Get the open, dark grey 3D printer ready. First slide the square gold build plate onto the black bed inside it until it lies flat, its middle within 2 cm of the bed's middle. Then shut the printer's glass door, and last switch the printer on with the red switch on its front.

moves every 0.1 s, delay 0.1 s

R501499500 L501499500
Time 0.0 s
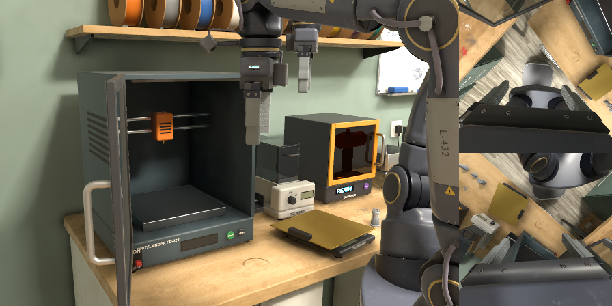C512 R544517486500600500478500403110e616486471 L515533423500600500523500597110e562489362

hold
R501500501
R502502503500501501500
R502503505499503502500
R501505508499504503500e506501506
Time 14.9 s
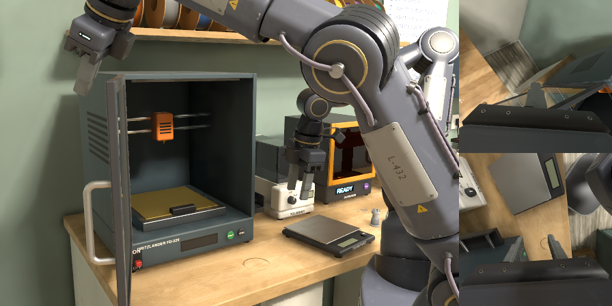C512 R547583503489599511538515409050e624495503 L443514414455581536517468593000e536500369

R506498503
hold
hold
L515499502500501501500
L530499505499502501500
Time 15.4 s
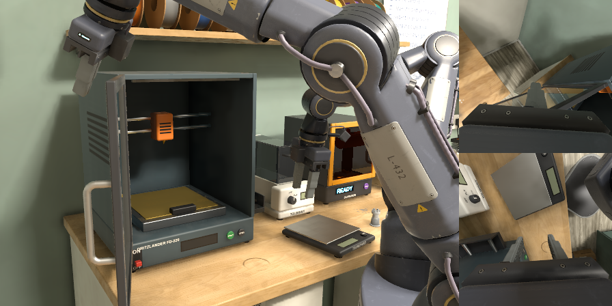C512 R549583505489599511538515409050e628497505 L443514415455581536517468593000e537499369

L545498506499506502500
L553498508498509502500
L557499511498511503500
L557499515497512503500
L556500518497513504500
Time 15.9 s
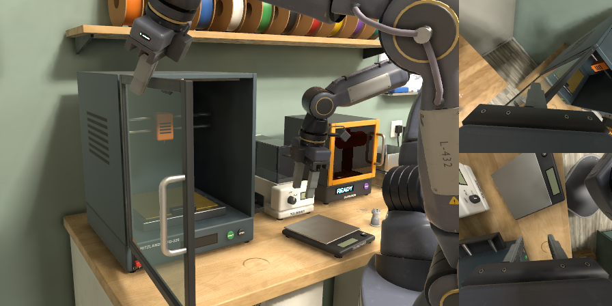C512 R549583505489599511538515409050e628497505 L464513419456581539529471591000e555491359

L555500523498513504500
L553500527498512504500
L551499532498512503500
L547499536498512504500
L541499539498511504500
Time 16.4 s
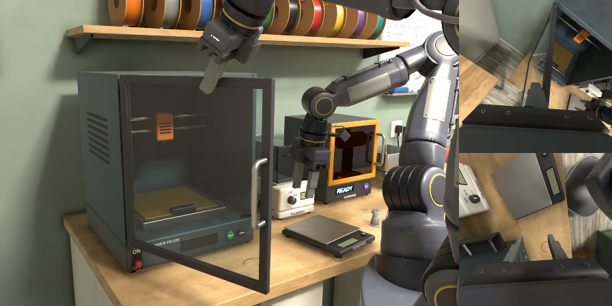C512 R549583505489599512538515409050e628497505 L494514433459579546552479583000e568489351

L539499544498511504500
L534500547498511504500
L528500551499511504500
L523499553499511505500
L516499555499511505500
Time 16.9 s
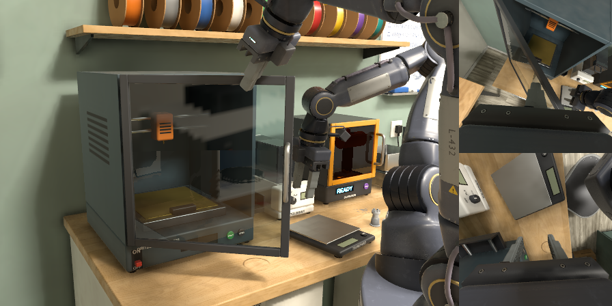C512 R549583505489599512538515409050e628497505 L511514457463578551568486572000e565489357

L510500554499510505500
L503500550499509504500
L499499547500509504500
L495499541500507504500
L492499537500506504500
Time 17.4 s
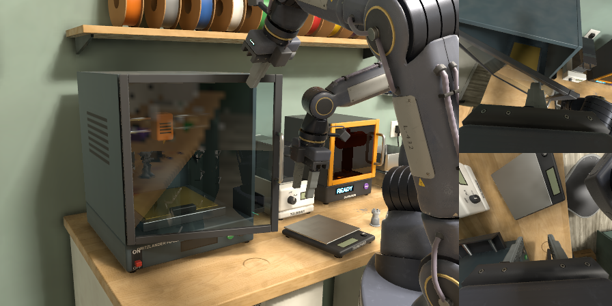C512 R549583505489599512538515409050e628497505 L514514483466576555580493560000e557490377

L491499531500505503500
L491499525500504502500
L492499519
L493499515
L495499511
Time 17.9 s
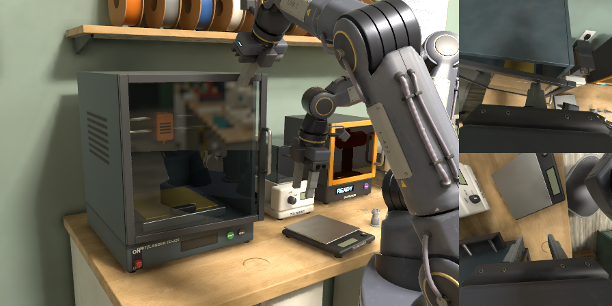C512 R549583505489599511538515409050e628497505 L509514498467576556584497554000e552495393

L496499508
L497499506
L497499505
L496500507
L495500508
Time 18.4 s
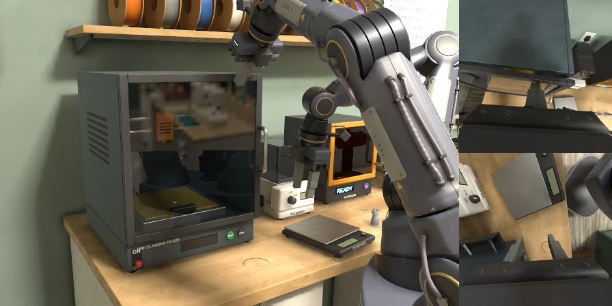C512 R549583504489599512538515409050e628497505 L507513501467576556584497554000e550497399

R500500500 L494500509
L494501509
L495501508
hold
hold
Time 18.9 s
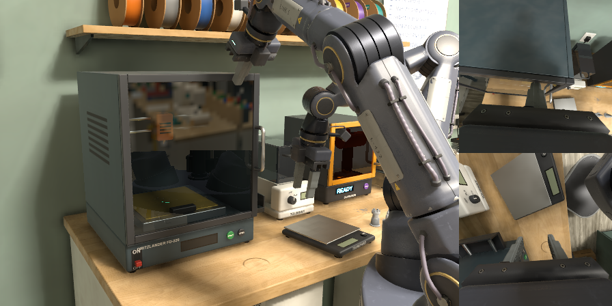C512 R549583504489599512538515409050e628497505 L506513503467576556584497554000e550499403

hold
L500510492501500501534
L502520480
L499532470
L494539467
R501499498 L485546471
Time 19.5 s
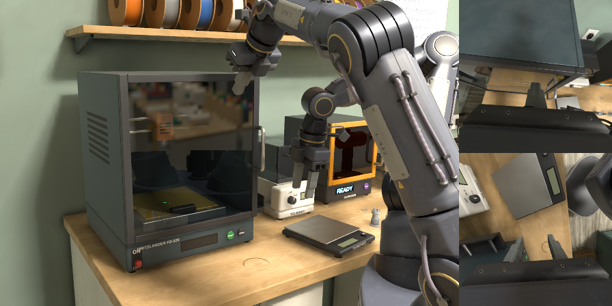C512 R549583505489599511538515409050e628497505 L506521498466575557584497554000e550495392

L479546477
L475547482
L474546483499500501500
L472547483
L473545483
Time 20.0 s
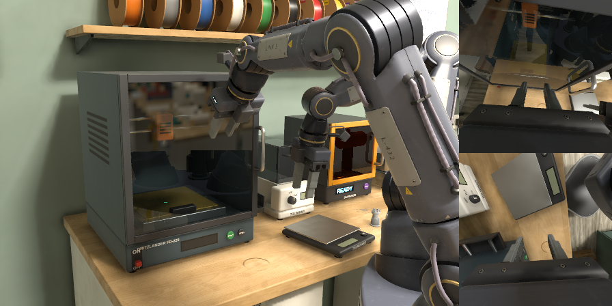C512 R549583505489599511538515409050e628497505 L495545486466575556584498554034e546495381

L473545483
L473546482
L472546481499501501500
L473544480
L473544479
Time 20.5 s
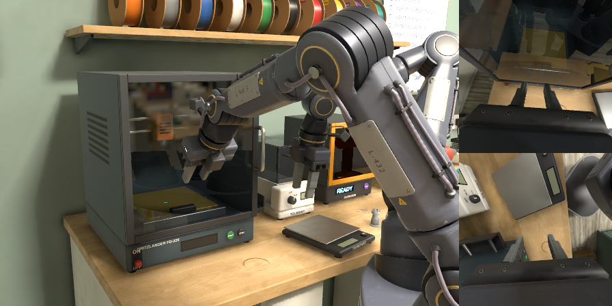C512 R549583505489599511538515409050e628497505 L480569478466575556584499554034e536500380

L473545478
L473544479
L473544481
L472545485
L473543491500500501500
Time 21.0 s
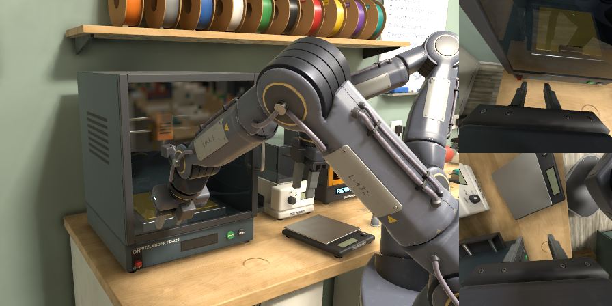C512 R549583505489599511538515409050e628497505 L466592468466576556585499553034e524510378

L475540497
L478536503
L483529508
L487524510
L491516509
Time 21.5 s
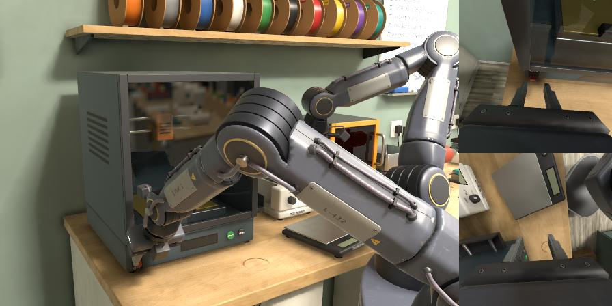C512 R549583505489599512538515409050e628497505 L454612468465576556585500553034e512525381

L494510507
L498504504
L500501501
hold
hold
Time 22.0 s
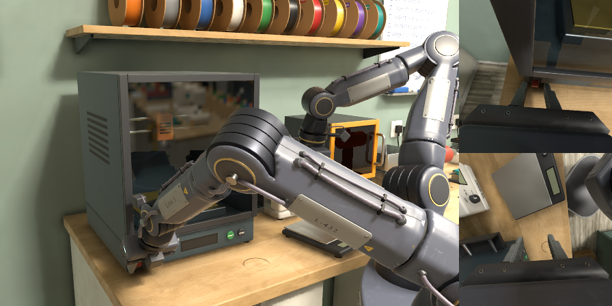C512 R549583505489599511538515409050e628497505 L450618471465575556585500553034e509531385

hold
hold
L500498499
hold
L500498499
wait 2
L501499499500500500466
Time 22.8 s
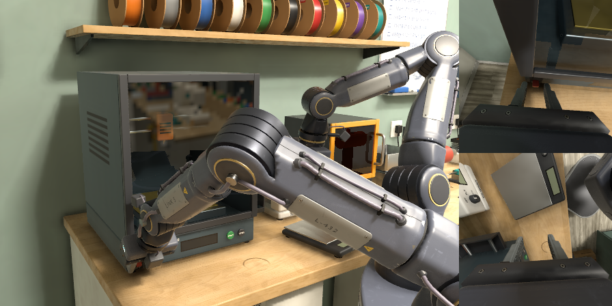C512 R549583505489599511538515409050e628497505 L450617471465575556585500553034e509531384

hold
hold
hold
hold
hold
L501497499
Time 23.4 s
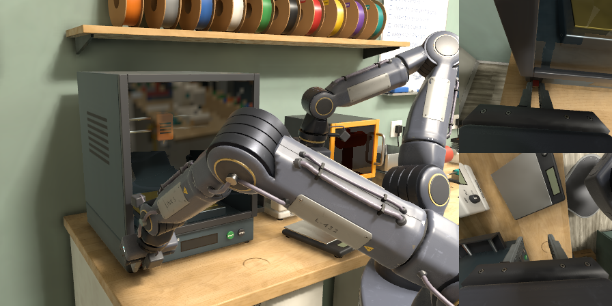C512 R549583505489599511538515409050e628497505 L450617471465576556585500553013e509531384

L501493499
L501490499
L501487499
L501490499
hold
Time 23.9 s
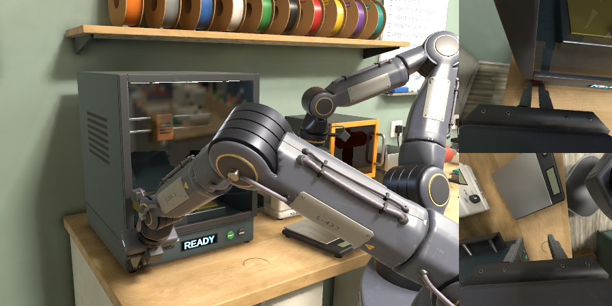C512 R549583505489599511538515409050e628497505 L450614471465576555585500553013e510529384

hold
L501499499
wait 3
L501499499500500500517
hold
hold
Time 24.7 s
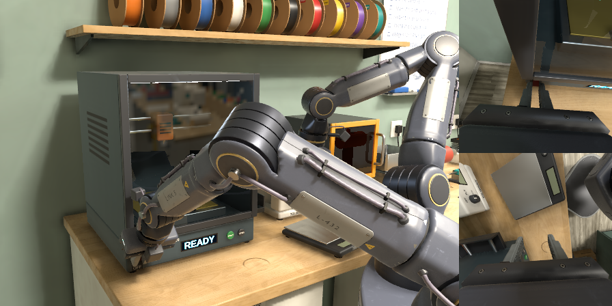C512 R549583505489599511538515409050e628497505 L450614471465576555585500553013e510529384

hold
hold
hold
L503495495
L509485486
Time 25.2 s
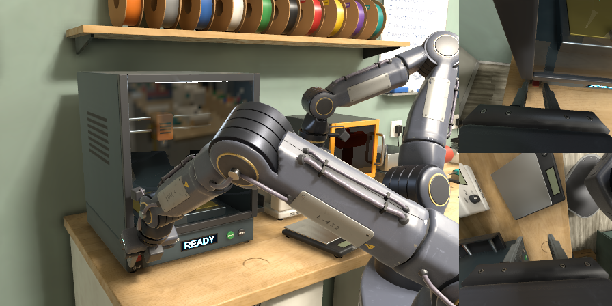C512 R549583505489599511538515409050e628497505 L450614471465576555585500553030e510529384

L515474476
L520467469
L520468469
L516473474
L512482482500501500500
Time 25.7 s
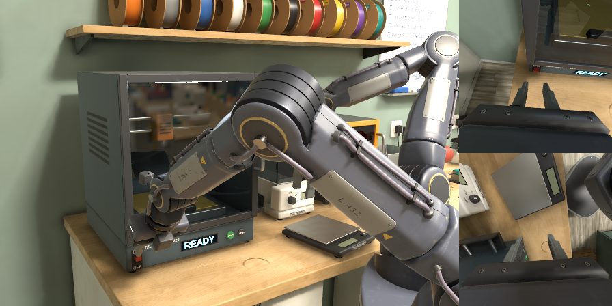C512 R549583505489599511538515409050e628497505 L458601458465576555585500553030e517517373

L506491491
hold
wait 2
L501499499
hold
hold
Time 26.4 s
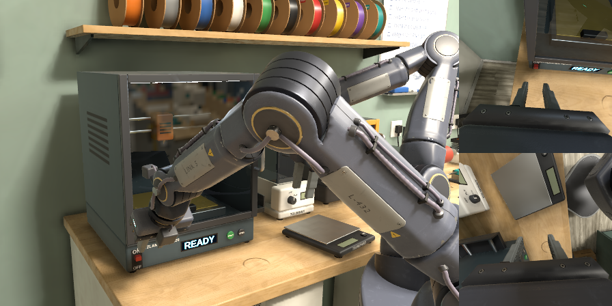C512 R549583505489599511538515409050e628497505 L460597455466576556585500553030e520513368

hold
hold
hold
hold
hold
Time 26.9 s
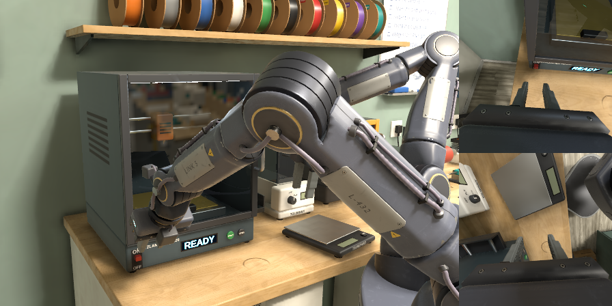C512 R549583505489599511538515409050e628497505 L460597455466576556585500553030e520513367

hold
hold
hold
hold
hold
